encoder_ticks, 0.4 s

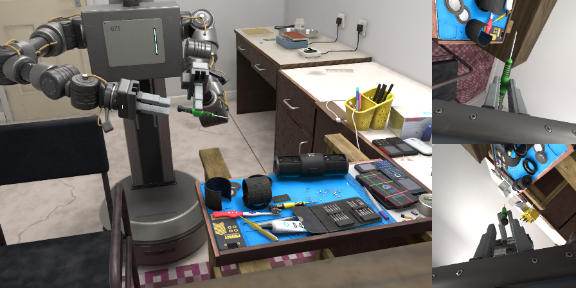R joints 89 20 -93 75 -11 23 -156, 674 74 243, 18 96 -23, -53 -10 -84, 30. L joints 44 0 -20 112 30 -95 -94, 679 159 230, 84 -14 -52, 53 10 84, 15. Torso joints 572. Camera 1620 47 611, -88 15 -46, 18 98 -3
3055,2273,989,2901,1927,2314,274,30,2544,2052,1819,3317,2386,963,976,15,572

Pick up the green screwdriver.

3046,2215,986,2846,1932,2312,271,30,2544,2052,1819,3317,2386,963,976,0,572
